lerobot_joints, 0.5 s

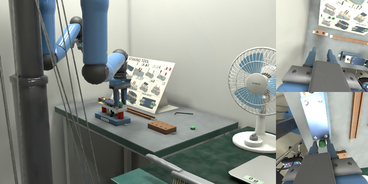R joints -37 -12 112 0 -100 -53, 303 -50 106, 0 0 -100, 100 -1 0, 32. L joints 26 -11 140 9 -110 -22, 370 322 271, 34 0 -94, 0 -100 0, 39. Torso joints 809. Base. Camera -602 -1268 511, 62 75 -23, 77 -64 0
{"right_j1.pos": -36.7, "right_j2.pos": -12.4, "right_j3.pos": 112.4, "right_j4.pos": -0.3, "right_j5.pos": -100.0, "right_j6.pos": -53.0, "right_grip.pos": 34, "left_j1.pos": 26.4, "left_j2.pos": -11.0, "left_j3.pos": 139.9, "left_j4.pos": 9.2, "left_j5.pos": -110.4, "left_j6.pos": -21.8, "left_grip.pos": 42, "t1.pos": 808.8, "forward.pos": 0.0, "left.pos": 0.0, "turn_left.pos": 0.0}

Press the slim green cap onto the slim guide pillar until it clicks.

{"right_j1.pos": -24.3, "right_j2.pos": -10.9, "right_j3.pos": 116.7, "right_j4.pos": -0.3, "right_j5.pos": -105.8, "right_j6.pos": -65.4, "right_grip.pos": 39, "left_j1.pos": 26.3, "left_j2.pos": -10.9, "left_j3.pos": 139.8, "left_j4.pos": 9.2, "left_j5.pos": -110.4, "left_j6.pos": -21.7, "left_grip.pos": 42, "t1.pos": 808.8, "forward.pos": -0.1, "left.pos": 0.1, "turn_left.pos": 0.0}
